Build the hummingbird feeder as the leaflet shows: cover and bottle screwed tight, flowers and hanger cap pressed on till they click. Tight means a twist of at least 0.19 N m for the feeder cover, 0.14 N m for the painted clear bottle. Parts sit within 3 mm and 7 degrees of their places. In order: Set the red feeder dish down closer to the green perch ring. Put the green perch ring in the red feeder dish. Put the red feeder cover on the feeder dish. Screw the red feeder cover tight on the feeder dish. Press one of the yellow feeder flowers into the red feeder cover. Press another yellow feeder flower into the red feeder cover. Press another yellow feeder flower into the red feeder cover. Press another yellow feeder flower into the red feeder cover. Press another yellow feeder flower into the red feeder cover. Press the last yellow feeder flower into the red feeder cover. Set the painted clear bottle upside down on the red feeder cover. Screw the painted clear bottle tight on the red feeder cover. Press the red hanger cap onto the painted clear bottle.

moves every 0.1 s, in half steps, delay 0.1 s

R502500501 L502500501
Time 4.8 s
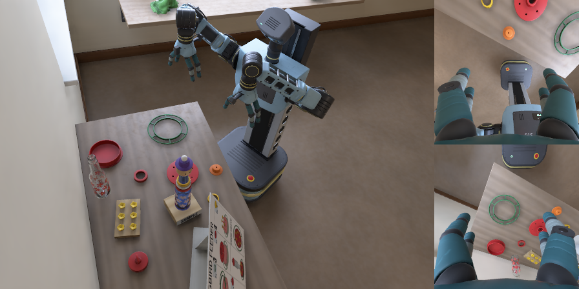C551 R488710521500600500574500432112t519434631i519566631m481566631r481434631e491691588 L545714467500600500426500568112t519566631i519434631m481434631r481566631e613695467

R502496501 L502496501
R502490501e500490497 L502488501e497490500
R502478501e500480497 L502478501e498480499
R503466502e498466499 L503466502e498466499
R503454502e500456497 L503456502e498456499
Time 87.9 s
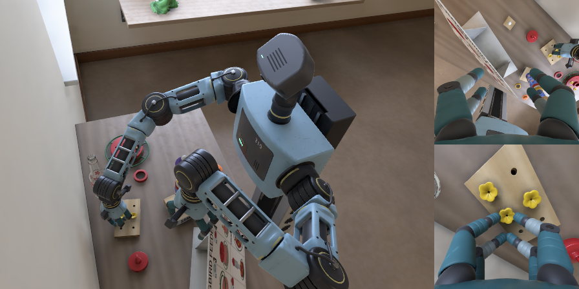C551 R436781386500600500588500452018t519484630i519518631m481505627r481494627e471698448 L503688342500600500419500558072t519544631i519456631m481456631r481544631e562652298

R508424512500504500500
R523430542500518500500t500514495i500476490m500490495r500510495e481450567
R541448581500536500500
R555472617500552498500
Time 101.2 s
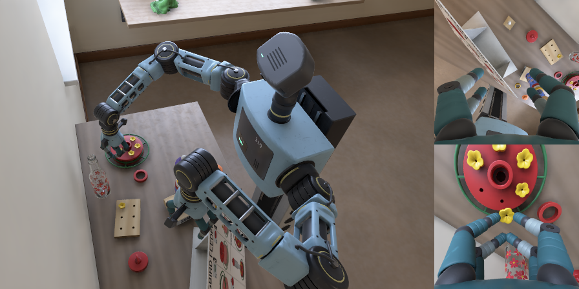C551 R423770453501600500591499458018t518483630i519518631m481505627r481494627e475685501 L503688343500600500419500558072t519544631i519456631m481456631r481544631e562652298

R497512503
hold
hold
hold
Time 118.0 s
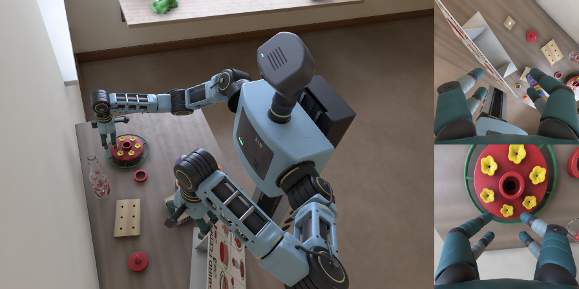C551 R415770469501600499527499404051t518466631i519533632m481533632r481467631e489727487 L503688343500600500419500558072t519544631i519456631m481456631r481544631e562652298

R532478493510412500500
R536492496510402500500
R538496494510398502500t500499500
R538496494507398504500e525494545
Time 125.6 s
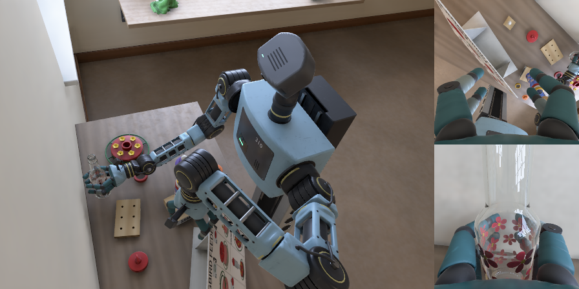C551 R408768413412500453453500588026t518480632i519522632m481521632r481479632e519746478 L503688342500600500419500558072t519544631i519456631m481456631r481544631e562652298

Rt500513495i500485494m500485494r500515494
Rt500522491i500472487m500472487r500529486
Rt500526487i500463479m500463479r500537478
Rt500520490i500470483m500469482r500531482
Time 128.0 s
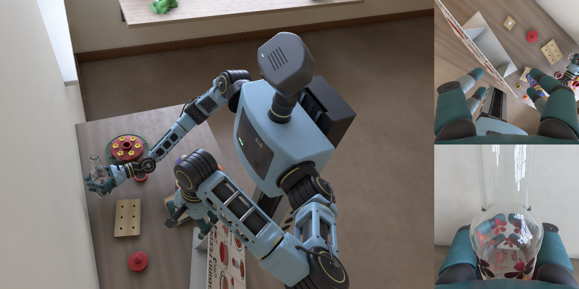C551 R408768414411500453453500589005t518490627i519511627m481511627r481489627e505737490 L503688343500600500418500558072t519544631i519456631m481456631r481544631e562652298

R529414517500500500500e503470558 L504498501500438500500
R531400526487502495500 L504498501500420500500
R525404534458506484500 L504500501500410500500
R517418543428508475500 L504500501500404500500
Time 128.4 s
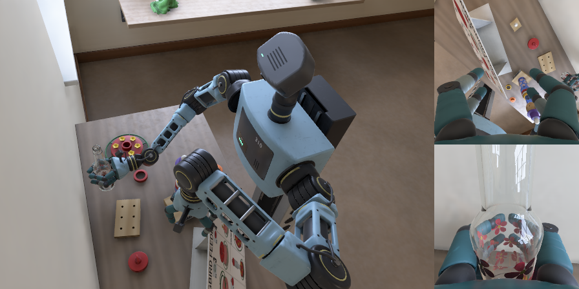C551 R412756416411500454454502589005t518490627i519511627m481511627r481489627e504731500 L503688343500600500404500529072t519544631i519456631m481456631r481544631e563651298

R509436551411512469500e537504525 L502500500498402500500
R504446556403512466500e544510516 L502498500498400500500
R501452560404514464500 L502498500500400500500
R501452560403514466500 L504498501500400502500e508480508
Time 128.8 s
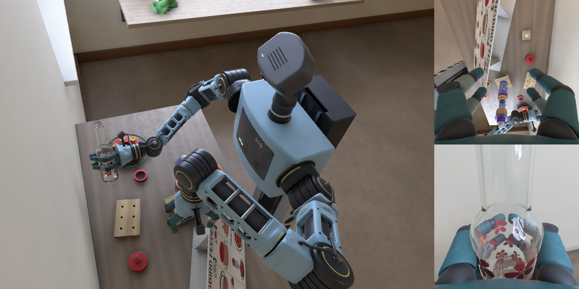C551 R414745424408496460463549579005t518490627i519511627m481511627r481489627e510730506 L503688343500600500404500472072t519544631i519456631m481456631r481544631e564649299

R503452560403514466500 L504500501500400500500
R503456560403514466500 L502500500500400500500
R505460561404514464500 L502500500500400500500
R505464561403514466500 L502500500500400500500
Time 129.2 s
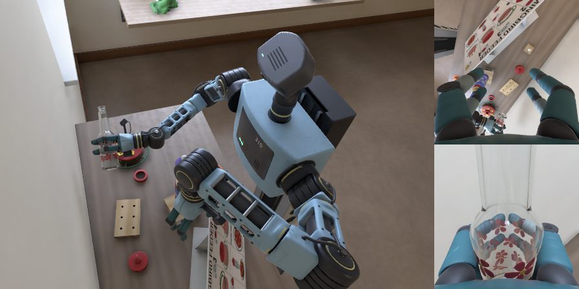C551 R414737435405496470484590540005t518490627i519511627m481511627r481489627e517730509 L503688343500600500437500422072t519544631i519456631m481456631r481544631e565646300

R507468561401512474500e560526487 L502498500500400500500e508482510
R508474563400512481500 L504498501500402500500
R512480564399514485500 L504498501500408500500
R514486567398514487500 L504498499500418500500
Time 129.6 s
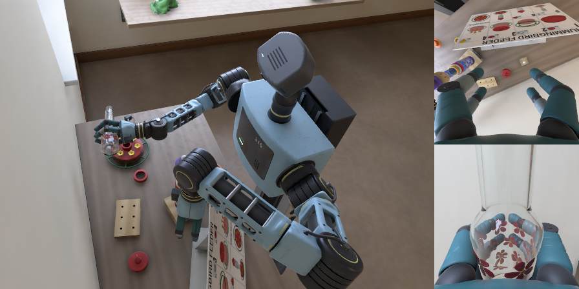C551 R415732445403498478502599483005t518490627i519511627m481511627r481490627e526734508 L503688343500600500492500400072t519544631i519456631m481456631r481544631e566643301

R514490565398514487500 L502500498500436500500
R514494565400514490500 L502500498500456500500
R516494563400516490500 L502500500
R516492563400516490500
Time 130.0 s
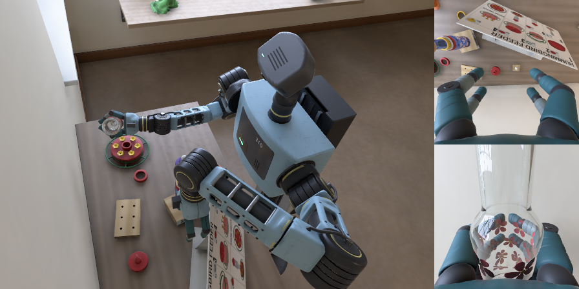C551 R417730457401495488506570429005t518490627i519511627m481511627r481490627e539740499 L503688343500600500534500406072t519544631i519456631m481456631r481544631e567642302

R516492563400514488500
R514498556410512490500
R511516543432508491500
R506532526458506495500
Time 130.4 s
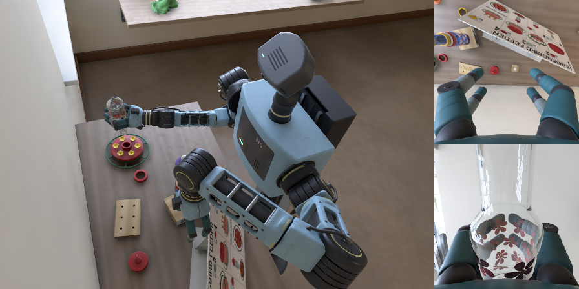C551 R419729468400498498502518402005t518490627i519511627m481511627r481490627e547743490 L503688343500600500537500407072t519544631i519456631m481456631r481544631e567641302

R503542513
R503542503
R502538500
R502532500
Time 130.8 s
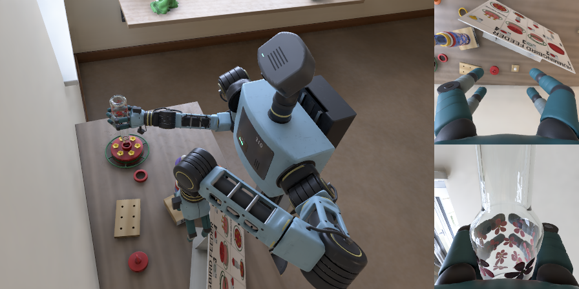C551 R420736471400500501499500400005t518490627i519511627m481511627r481490627e550744484 L503688343500600500537500407072t519544631i519456631m481456631r481544631e567641302

R502518500
hold
hold
hold
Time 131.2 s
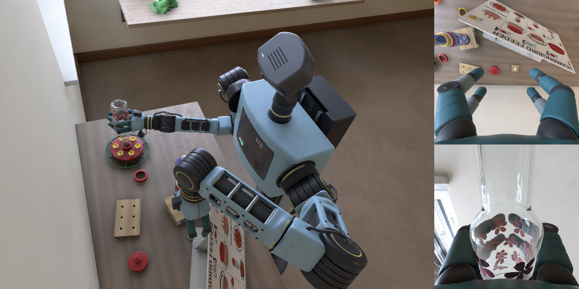C551 R420740471400500501499500400005t518490627i519511627m481511627r481490627e551745481 L503688343500600500537500407072t519544631i519456631m481456631r481544631e567641302

R502500500
R502506500
R502510500
R502512500
R502512500
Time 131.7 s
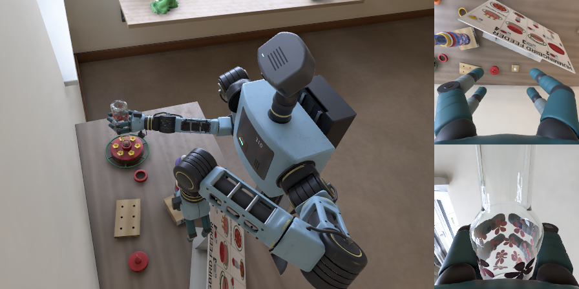C551 R420741471400500501499500400005t518490627i519511627m481511627r481490627e551745480 L503688343500600500537500407072t519544631i519456631m481456631r481544631e567641302

R502512500
R502512500
R502514500
R502512500
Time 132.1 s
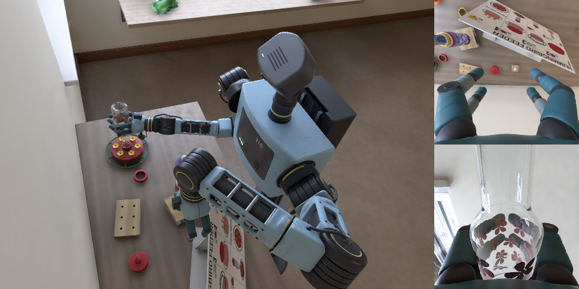C551 R420743471400500501499500400005t518490627i519511627m481511627r481490627e551745478 L503688343500600500537500407072t519544631i519456631m481456631r481544631e567641302

R502510500
R500498502
hold
hold
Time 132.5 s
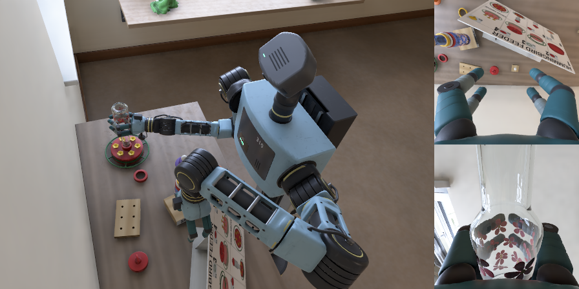C551 R420744471400500501499500400005t518490627i519511627m481511627r481490627e551745477 L503688342500600500537500407072t519544631i519456631m481456631r481544631e567641302

hold
hold
hold
Rt500509497i500485494m500484493r500516493
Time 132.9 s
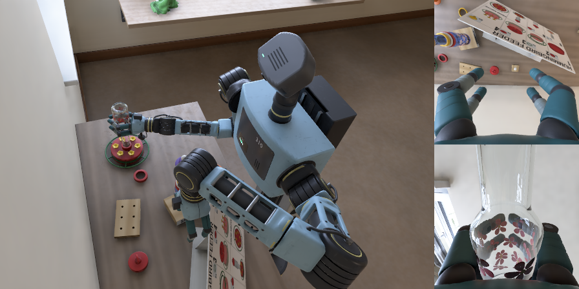C551 R420744471400500501499500400005t518490627i519511627m481511627r481490627e551745478 L503688343500600500537500407072t519544631i519456631m481456631r481544631e567641302

Rt500501500i500499500m500498500r500502500
Rt500498500i500502500m500502500r500498500
Rt500497500i500503500m500503500r500497500
Rt500491501i500508501m500508501r500491501
Rt500473502i500526502m500526502r500474502
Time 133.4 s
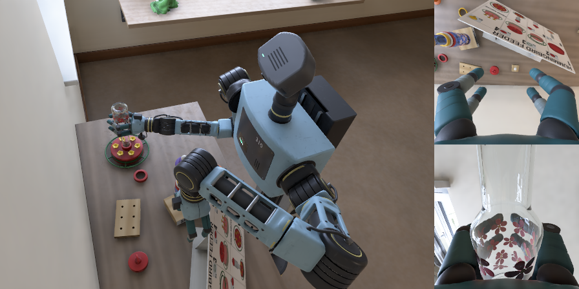C551 R420744471400500501499500400013t518486628i519515628m481515628r481486628e551745478 L503688343500600500537500407072t519544631i519456631m481456631r481544631e567641302

Rt500466501i500533501m500533501r500466501
Rt500479501i500523501m500522501r500478501
Rt500494501i500509501m500509501r500491501
hold
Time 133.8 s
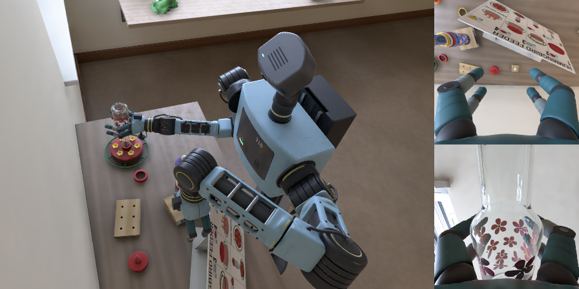C551 R420744471400500501499500400071t518455630i519542630m481542630r481458630e551745478 L503688343500600500537500407072t519544631i519456631m481456631r481544631e567641302

hold
Ri500499500m500499500
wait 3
Re498498518
Re496494536
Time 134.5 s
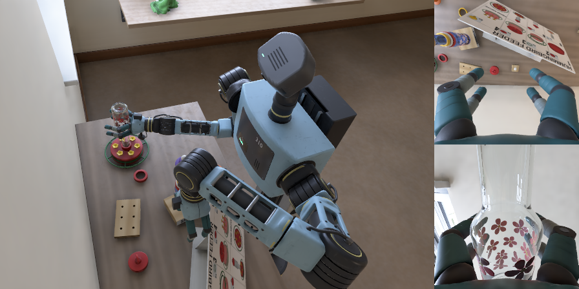C551 R420744471400500501499500400069t518457631i519543631m481543631r481457631e551745478 L503688343500600500537500407072t519544631i519456631m481456631r481544631e567641302

Re492488556
Re486482571
Re479476585
Re469466600
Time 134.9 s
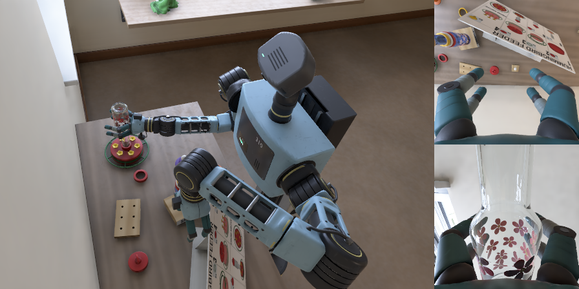C551 R420744471400500501499500400069t518457631i519543631m481543631r481457631e550744486 L503688343500600500537500407072t519544631i519456631m481456631r481544631e567641302

Re457454609
Re443442614
R502498500e432430612
Re419422603
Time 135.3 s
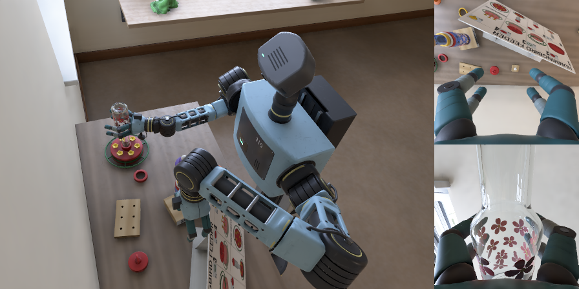C551 R420744471400500501499500400069t518457631i519543631m481543631r481457631e544737503 L503688343500600500537500407072t519544631i519456631m481456631r481544631e567641302

Re410414588
R502500500500500500500e406408573
Re401406558
Re400408541
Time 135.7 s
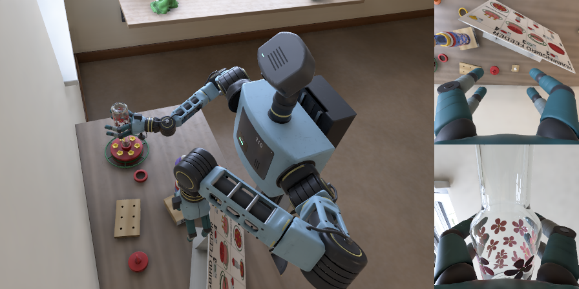C551 R420744471400500501499500400069t518457631i519543631m481543631r481457631e530723520 L503688343500600500537500407072t519544631i519456631m481456631r481544631e567642302

R500498500e404414525
Re415422512
Re428434502
R504498501t500496500i500504500m500504500r500497500e443446497
